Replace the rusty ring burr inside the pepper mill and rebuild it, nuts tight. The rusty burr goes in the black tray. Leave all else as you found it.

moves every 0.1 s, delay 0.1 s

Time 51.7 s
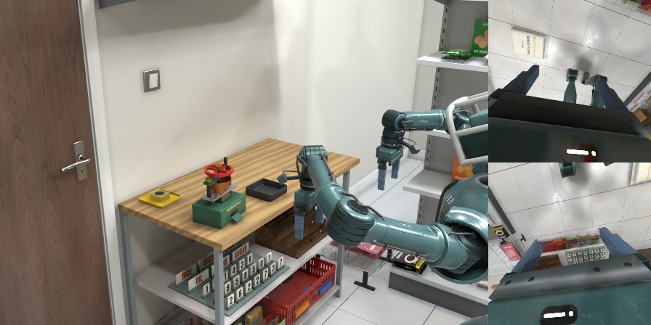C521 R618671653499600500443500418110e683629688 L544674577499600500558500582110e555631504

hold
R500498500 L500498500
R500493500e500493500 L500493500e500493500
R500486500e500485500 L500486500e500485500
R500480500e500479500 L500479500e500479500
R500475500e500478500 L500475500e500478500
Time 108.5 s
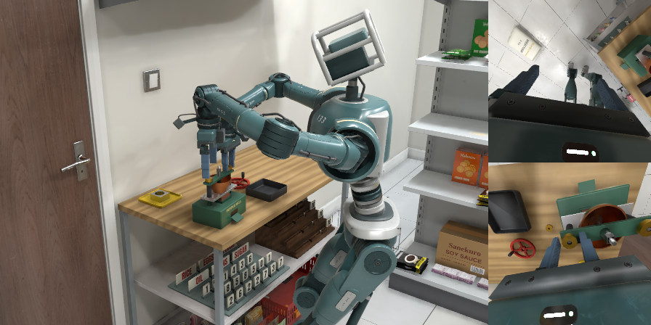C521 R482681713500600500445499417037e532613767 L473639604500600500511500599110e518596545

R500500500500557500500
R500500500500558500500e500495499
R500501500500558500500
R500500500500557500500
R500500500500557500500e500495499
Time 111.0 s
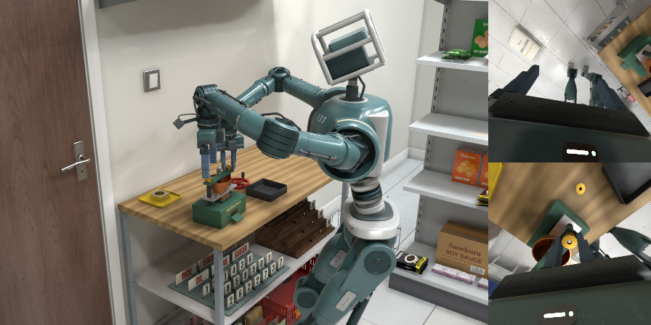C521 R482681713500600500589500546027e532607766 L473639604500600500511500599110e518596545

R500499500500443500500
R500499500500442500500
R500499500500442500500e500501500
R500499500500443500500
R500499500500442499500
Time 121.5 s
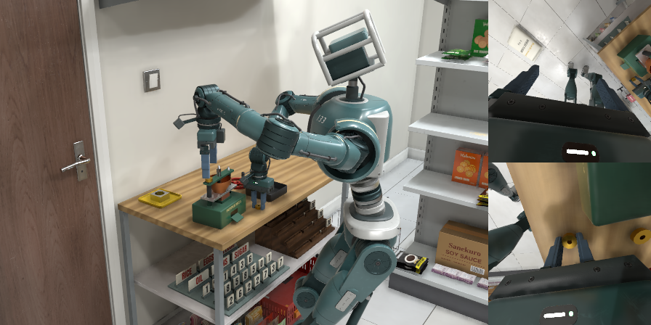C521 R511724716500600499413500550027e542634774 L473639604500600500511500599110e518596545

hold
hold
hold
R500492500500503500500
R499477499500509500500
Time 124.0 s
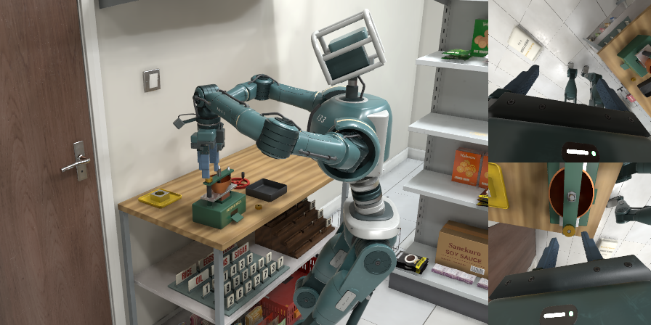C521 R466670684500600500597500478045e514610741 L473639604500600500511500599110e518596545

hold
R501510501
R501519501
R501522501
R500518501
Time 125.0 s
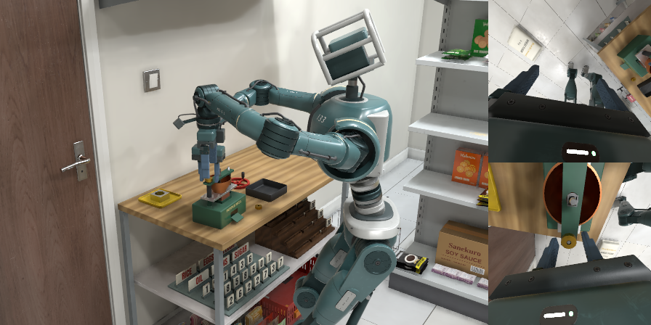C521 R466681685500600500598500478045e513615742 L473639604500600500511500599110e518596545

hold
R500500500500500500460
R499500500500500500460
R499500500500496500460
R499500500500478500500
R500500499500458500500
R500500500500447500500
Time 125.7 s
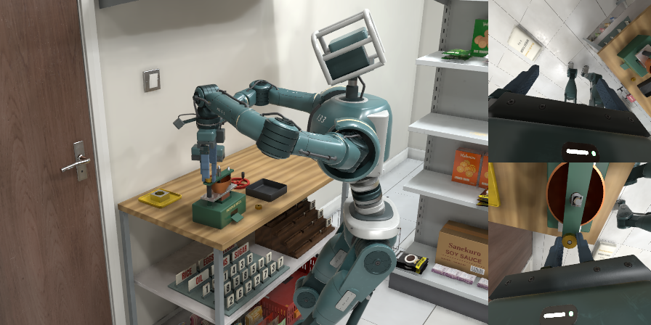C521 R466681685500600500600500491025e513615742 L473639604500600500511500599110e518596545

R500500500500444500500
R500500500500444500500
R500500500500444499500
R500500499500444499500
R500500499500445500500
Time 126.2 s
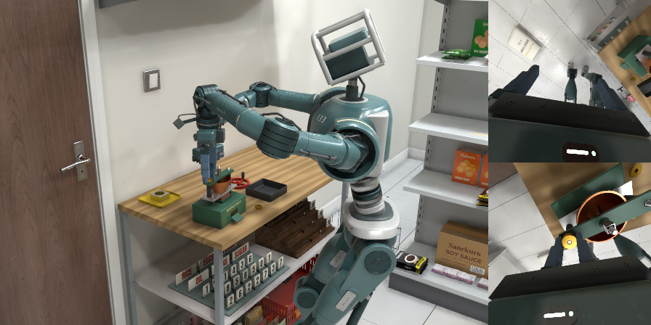C521 R466681685500600499562501578025e513617742 L473639604500600500511500599110e518596545

R500500499500444500500
R500500499500445500500
R500500499500445500500
R500500499500444500500e500500500
R500500499500444500500
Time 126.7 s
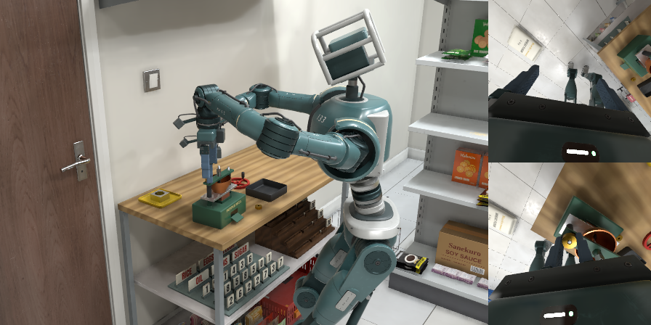C521 R466681685500600499468500595025e513619743 L473639604500600500511500599110e518596545

R500500499500444500500
R500500499500445500500
R500500499500444500500
R500500499500444500500
R500500499500444500500
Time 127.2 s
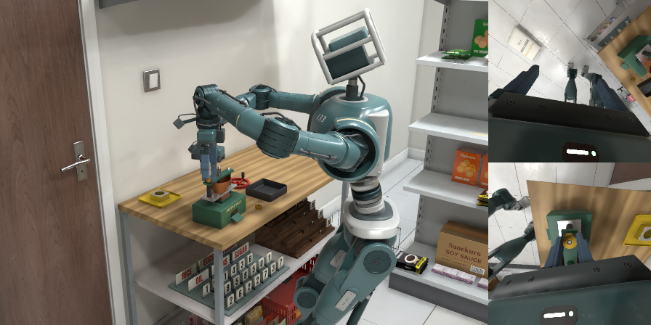C521 R466681685500600500403500524025e513620743 L473639604500600500511500599110e518596545

R500500499500445500500
R500500499500445500500
R500500499500444500500
R500500499500444500500
R500500499500444500500
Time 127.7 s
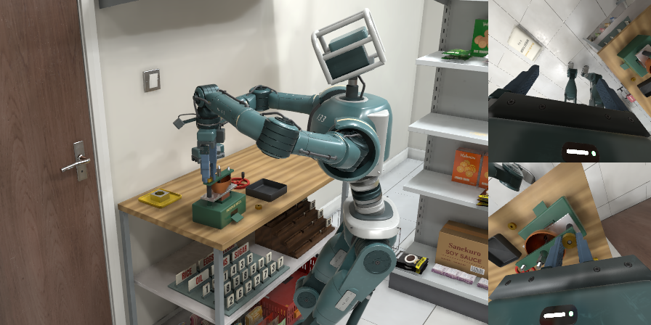C521 R466681685500600500428500430025e513621743 L473639604500600500511500599110e518596545

R500500499500444500500
R500500499500444500500e500498499 Le501500500
R500500499500445500500
R500500499500445500500
R500500499500448500500
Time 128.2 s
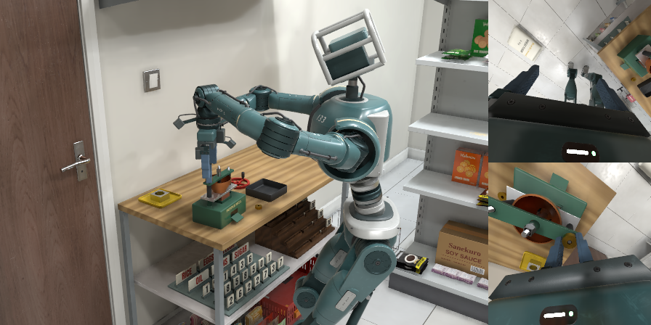C521 R466681685500600500520500402025e513621743 L473639604500600500511500599110e518596545

R500500499500466500500
hold
hold
hold
R500500499500502500512
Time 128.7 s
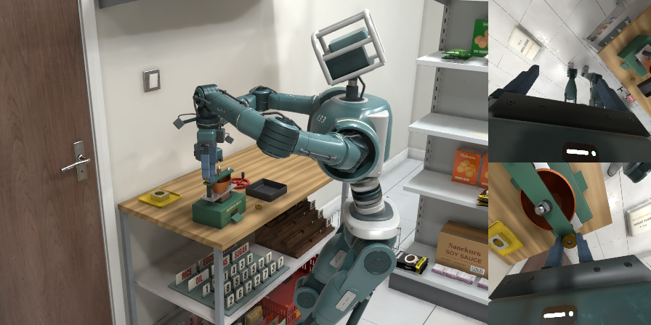C521 R466681685500600500565500424025e513621743 L473639604500600500511500599110e518596545

R500500499500507500500
R500500500500525500500
R500500501500545500500
R500500501500555500500
R500500500500556500500e499496498
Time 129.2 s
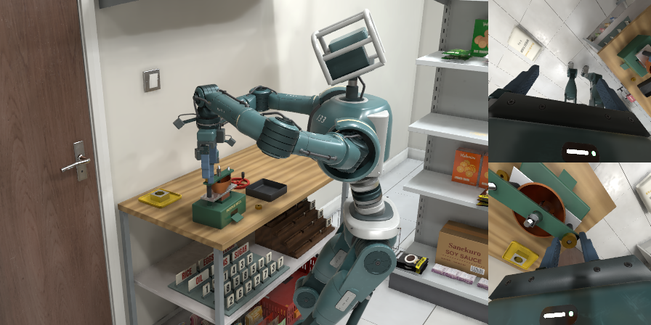C521 R466681685500600500526500403037e513621743 L473639604500600500511500599110e518596545

R500500500500556500500
R500500500500556500500
R500499500500557500500
R500500500500557500500
R500500500500556500500
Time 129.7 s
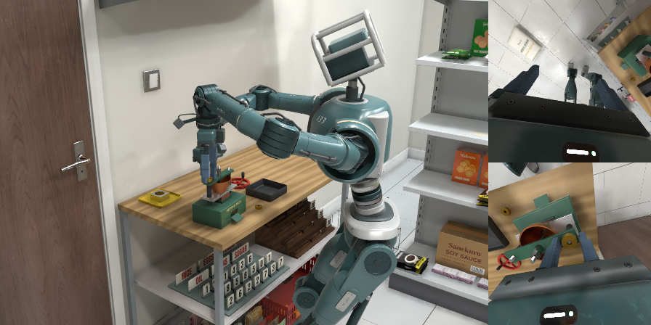C521 R466681685500600500431500428037e513620742 L473639604500600500511500599110e518596545

R500500500500556500500
R500500500500556500500
R500500500500557500500e500497500
R500500500500557500500
R500500500500556500500
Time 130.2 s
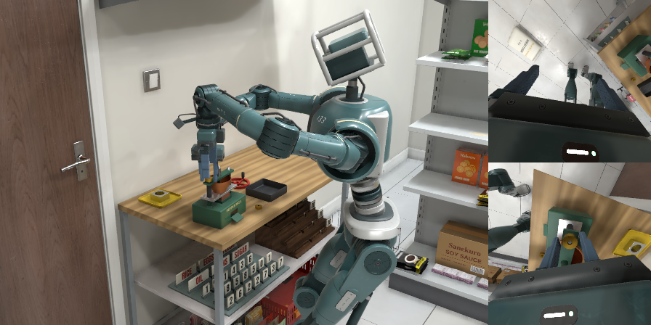C521 R466681685500600500402500522037e513620742 L473639604500600500511500599110e518596545

R500501500500556500500
R500500500500557500500
R500500500500557500500e499494498
R500500500501556500500
R500500500501556500500
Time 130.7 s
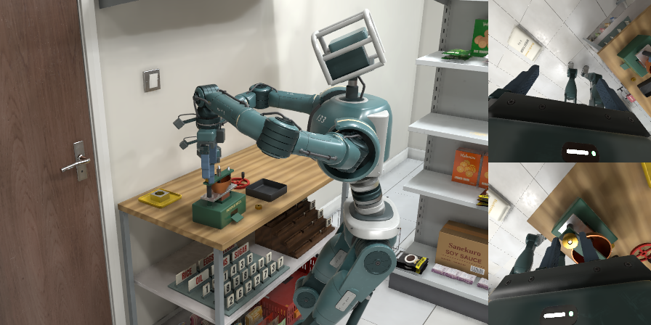C521 R466681685500600499468501595037e513618742 L473639604500600500511500599110e518596545

R500499500500556500500
R500499500500557501500
R500500501500557500500
R500501500500556500500
R500500500500556500500
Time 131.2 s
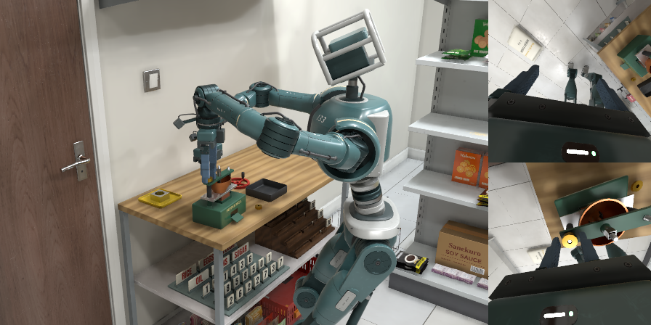C521 R466681685500600499564501577037e513617742 L473639604500600500511500599110e518596545

R500500500500556500500
R500500500500553500500e500495499
R500500500500534500500
R500499500500513500500
R500500500
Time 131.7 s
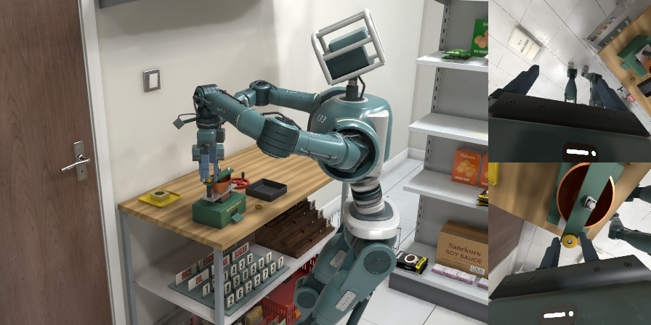C521 R466681685500600499600500507037e513615742 L473639604500600500511500599110e518596545

hold
R500500500500499500463
R500500500500498500500
R500500500500493500500
R500500500500475500500
R500500500500456500500
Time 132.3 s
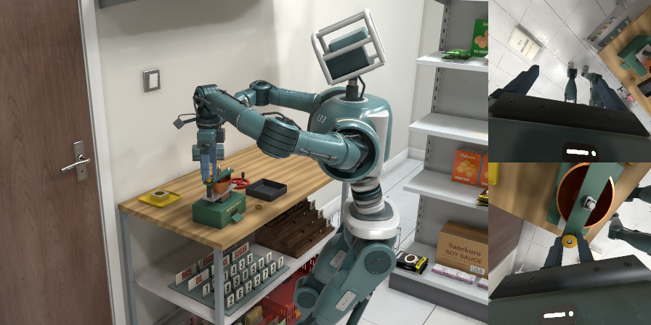C521 R466681685500600499599500511026e513615742 L473639604500600500511500599110e518596545

R500500500500446500500
R500500500500444500500
R499500500500444500500
R499500500500444500500
R499500500500443500500
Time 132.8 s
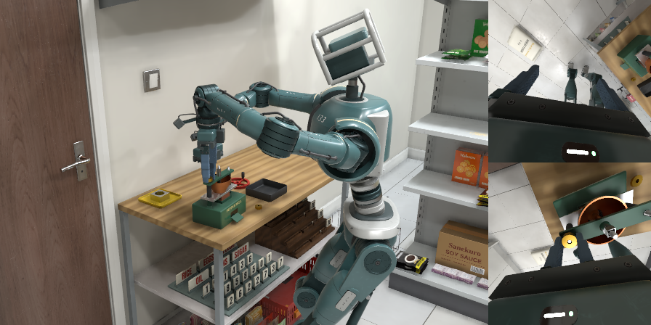C521 R466681685500600499552501585026e513617742 L473639604500600500511500599110e518596545

R499500500500443500500
R499500499500444500500
R499500499500444500500
R499500499499443500500e501499501
R499500499499443500500
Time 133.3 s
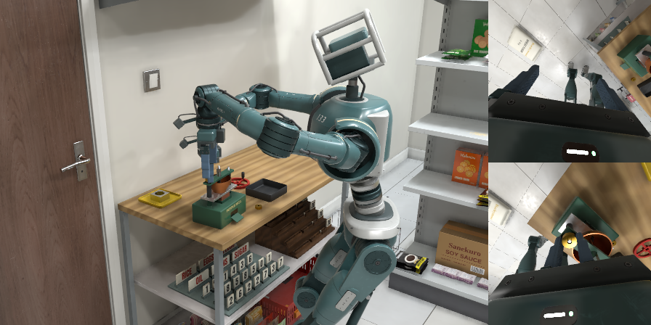C521 R466681685500600500454500589026e513619742 L473639604500600500511500599110e518596545

R499500499500444500500
R500500499500444500500
R500500499500443500500
R500500499499443500500
R500500499499444500500
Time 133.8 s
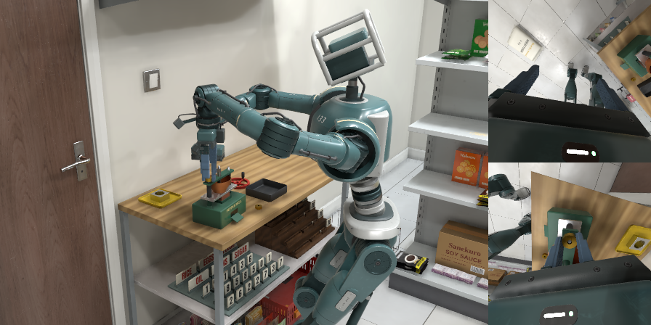C521 R466681685500600500400500507025e513619742 L473639604500600500511500599110e518596545

R500500499500444500500
R500500499500443500500
R500500499499444500500
R500500499499444500500
R500500499500444500500e501498501
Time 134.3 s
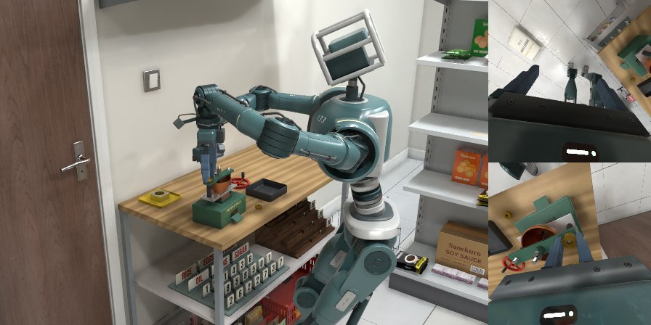C521 R466681685500600500442500418025e513621743 L473639604500600500511500599110e518596545

R500500499500444500500
R500500499500443499500
R500500499500443499500
R500500499500447500500
R500500499499467500500
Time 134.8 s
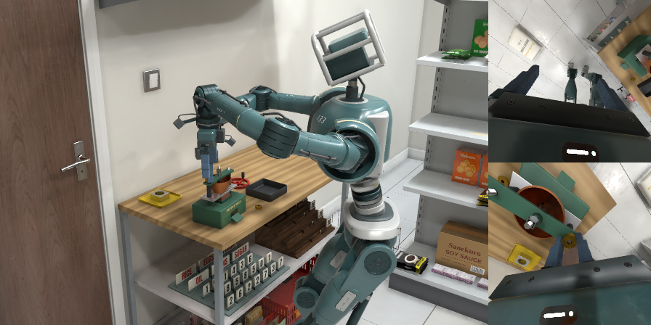C521 R466681685500600500540500408025e513621743 L473639604500600500511500599110e518596545

R500500499499487500500
hold
hold
R500500499500507500512
R500500499500516500500
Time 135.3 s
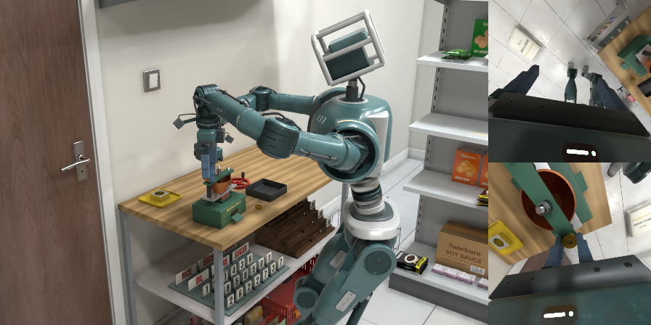C521 R466681685500600500565500424025e513621743 L473639604500600500511500599110e518596545

R500500500500533500500
R500501501499549500500
R500501501499556500500e499497499
R500500500500558500500
R500499499500557500500
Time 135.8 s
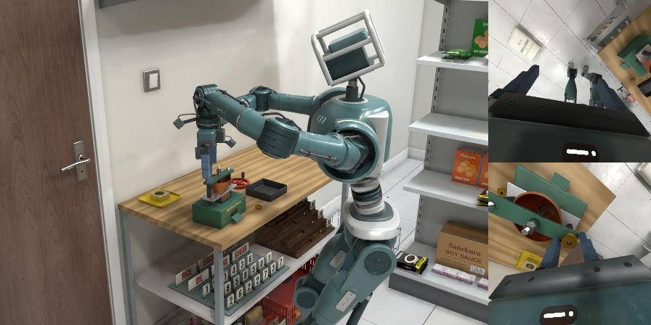C521 R466681685500600499506499400037e513621743 L473639604500600500511500599110e518596545

R500500500500558500500
R500500500500558500500
R500500500500558500500
R500500500500557500500
R500500500500557500500e501496501
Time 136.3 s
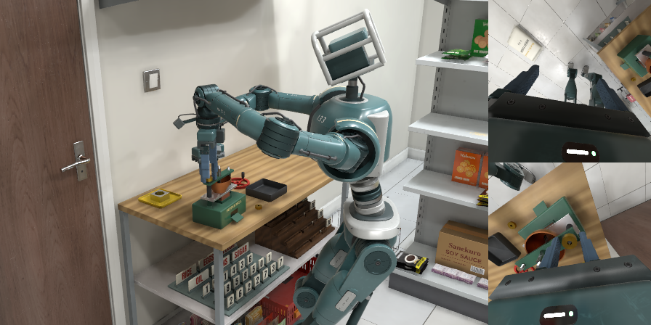C521 R466681685500600500417500445037e513620743 L473639604500600500511500599110e518596545

R500500500500557500500
R500499500500558500500
R500500500500558500500
R500500501500558500500
R500500500500558500500
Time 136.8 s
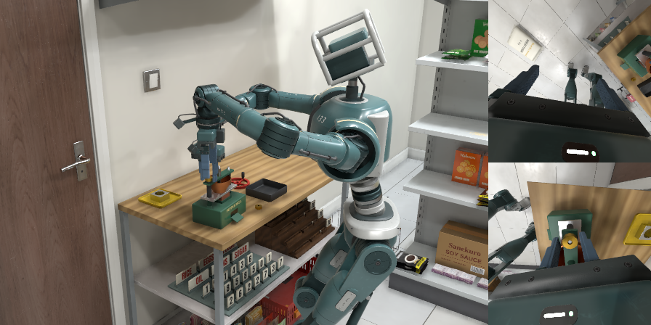C521 R466681685500600499410500544037e513619743 L473639604500600500511500599110e518596545

R500500500501558500500
R500500500501557500500e500495499
R500500500500557500500
R500500500500557500500
R500500500500558500500
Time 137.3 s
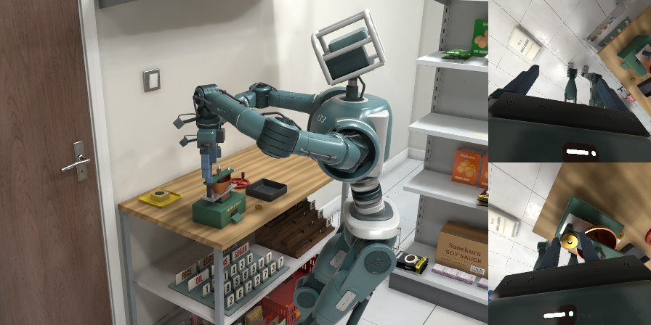C521 R466680685500600500493500600037e513618742 L473639604500600500511500599110e518596545

R499500500500558500500
R500500500500558500500e500495499
R500500500500557500500
R500500500500554500500
R500500500500534500500
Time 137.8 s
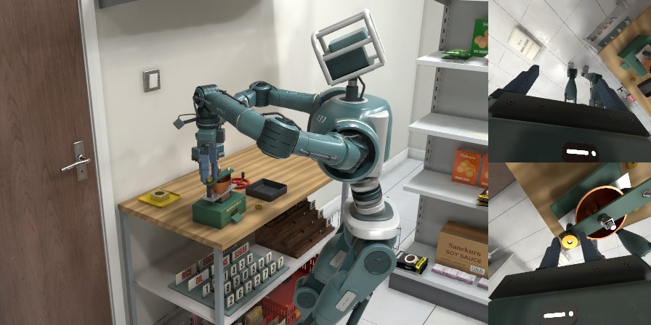C521 R466681685500600499583500555037e513616742 L473639604500600500511500599110e518596545

R500500500500513500500
hold
hold
R500500500500493500463
R500500500500484500500
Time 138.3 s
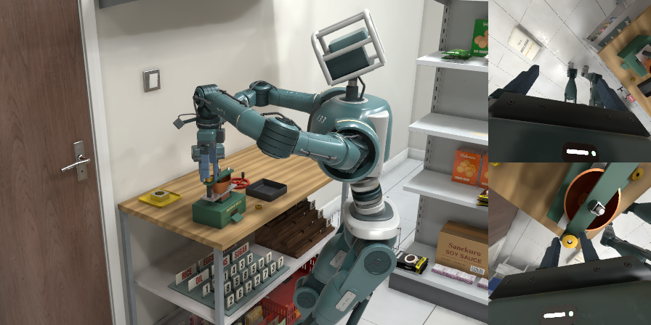C521 R466681685500600499596500528037e513616742 L473639604500600500511500599110e518596545

R500500500500468500500
R499500500500453500500
R499500500500444500500
R499500500500443500500
R499500500500442500500
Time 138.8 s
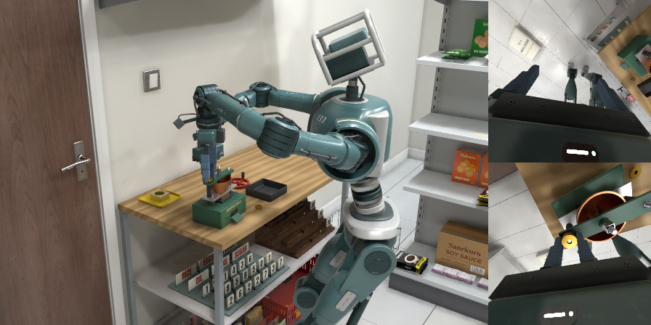C521 R466681685500600499560500580027e513617742 L473639604500600500511500599110e518596545

R499500500500442500500
R499500500500442500500e500500500
R499500499500442500500
R499500499500442500500
R499500499500442500500
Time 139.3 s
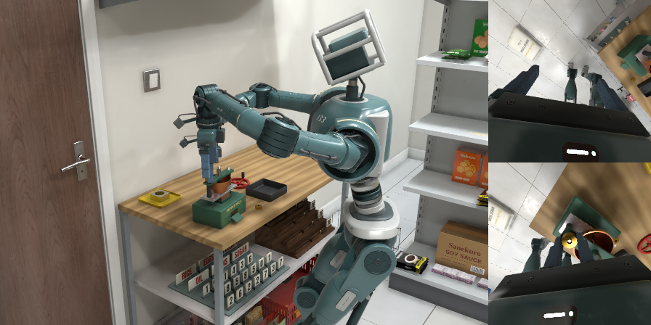C521 R466681685500600500461500592027e513618742 L473639604499600500511500599110e518596545

R499500499499442500500
R499500499499443500500
R499500499499442500500
R500500498499442500500
R500500498500442500500
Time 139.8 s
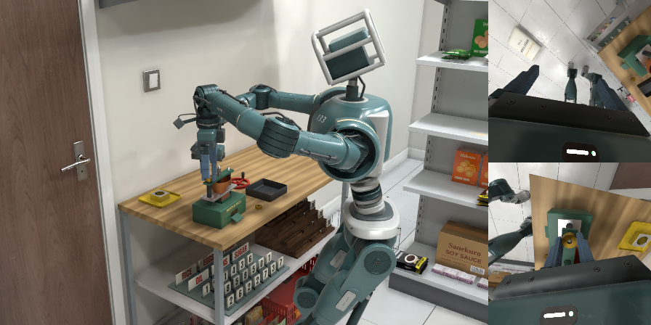C521 R466681685500600500401500512027e513620743 L473639604500600500511500599110e518596545

R500500498500442500500
R500500498500443499500e500498499
R500500498500443499500
R500499499500442499500
R501499499500441499500
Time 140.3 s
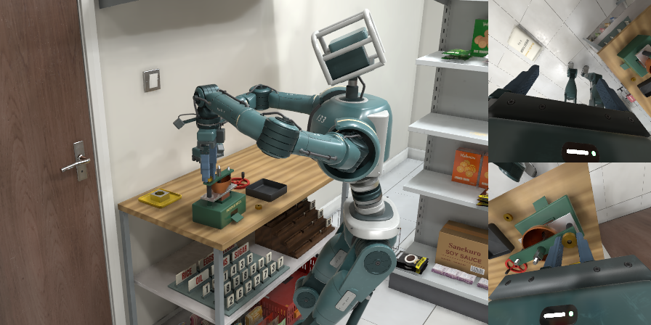C521 R465680685499600500439500421027e513620743 L473639604500600500511500599110e518596545

R501499499500442499500
R501499499500442500500
R501499499500443500500
R501499499500446499500
R501500499500466499500
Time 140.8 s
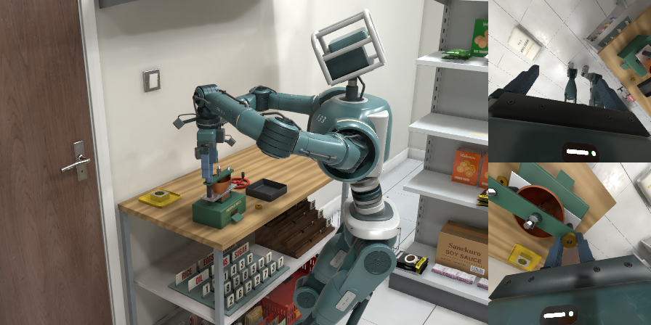C521 R465680685499600500539500408027e513621743 L473639604500600500511500599110e518596545

R501500500500487500500
hold
hold
R501500500500506500510
R501500500500514500500
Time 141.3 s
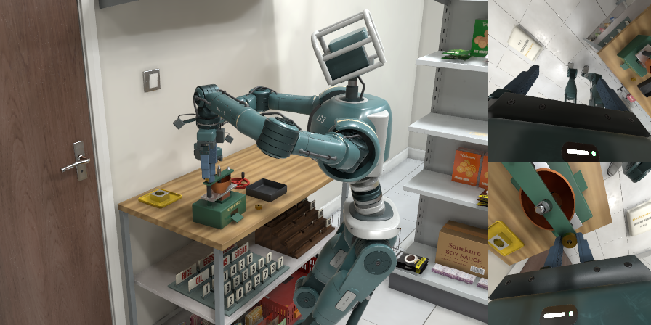C521 R465680685500600500565500424027e513621743 L473639604500600500511500599110e518596545

R501500500500531500500
R501500500500548500500e500497500
R501500500500557500500
R500499500500559500500
R499500500500557500500
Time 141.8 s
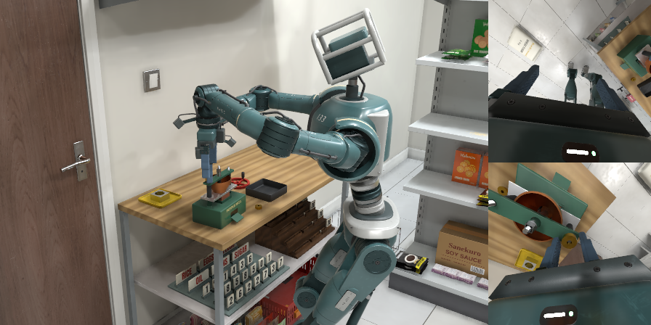C521 R466680685500600500507500400037e513621743 L473639604499600500511500599110e518595545

R499500500500557500500
R500500500500557500500e501496501
R500500500500558500500
R500500500500558500500
R500500500500557500500
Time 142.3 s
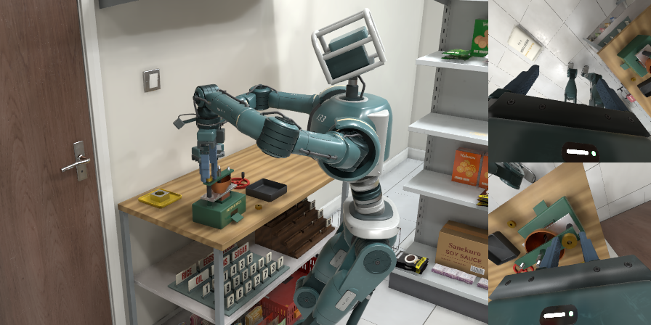C521 R466680685500600500417500444037e513620742 L473639604500600500511500599110e518595545

R500500500500557500500
R500500500500557500500
R500500500500558500500e500494499
R500500500500558500500
R500499500501558500500
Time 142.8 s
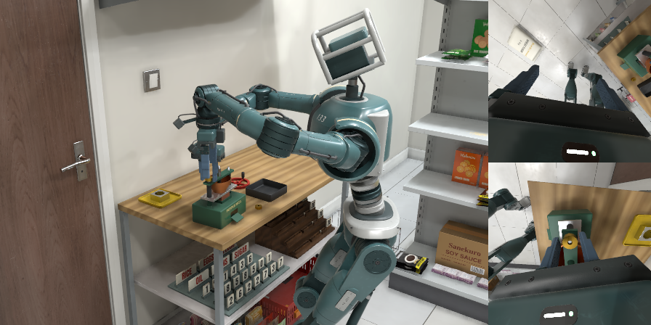C521 R466680685500600499410500543037e513619742 L473639604500600500511500599110e518596545

R500499500500558500500
R500500501500557500500
R500501501500557500500
R500500500501557500500
R500500500501558500500
